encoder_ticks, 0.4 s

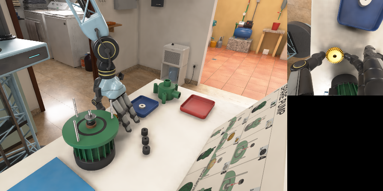R joints 7 38 20 124 -34 22 47, 587 87 29, 2 0 -100, 99 -12 2, 56, tips 0 -42 176, 30 100 175, 0 37 178, -30 98 175. Torso joints 565. Base. Camera 896 -412 467, -29 81 -51, 94 35 3
2129,2477,2271,3456,1666,2303,2579,56,0,-42,176,30,100,175,0,37,178,-30,98,175,565,0,0,2048

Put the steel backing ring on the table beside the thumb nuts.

2148,2448,2295,3458,1692,2332,2565,69,0,-48,176,30,117,164,0,45,178,-30,118,163,565,0,0,2048
